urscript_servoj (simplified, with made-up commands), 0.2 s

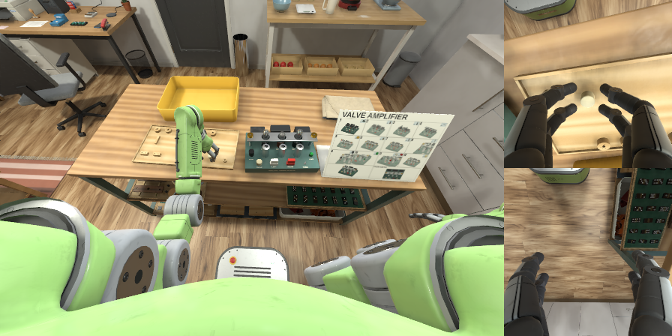R joints 71 -11 69 59 108 161 35, 217 -594 868, 0 0 -100, 100 3 0, 126, tips 18 -74 147, 18 74 147, -18 74 147, -18 -74 147. L joints 5 6 40 70 124 144 16, 554 231 826, 8 -2 -100, 22 98 0, 33, tips 18 25 147, 18 -25 147, -18 -25 147, -18 25 147. Torso joints 648. Base. Camera 100 2 1479, 52 2 -86, 4 -100 0
right: servoj([1.2401, -0.1846, 1.2018, 1.0350, 1.8861, 2.8182, 0.6147])
right: rq_move(0)
right: set_thumb([0.018, -0.074, 0.147])
right: set_index([0.018, 0.074, 0.147])
right: set_middle([-0.018, 0.074, 0.147])
right: set_ring([-0.018, -0.074, 0.147])
left: servoj([0.0847, 0.1041, 0.6973, 1.2209, 2.1666, 2.5218, 0.2765])
left: rq_move(187)
left: set_thumb([0.018, 0.025, 0.147])
left: set_index([0.018, -0.025, 0.147])
left: set_middle([-0.018, -0.025, 0.147])
left: set_ring([-0.018, 0.025, 0.147])
set_torso([0.648])
set_base([0.000, 0.000, 0.0000])

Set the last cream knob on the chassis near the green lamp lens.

left: servoj([0.0850, 0.1081, 0.6467, 1.2434, 2.2124, 2.4612, 0.3227])
set_base([0.000, 0.000, -0.0001])
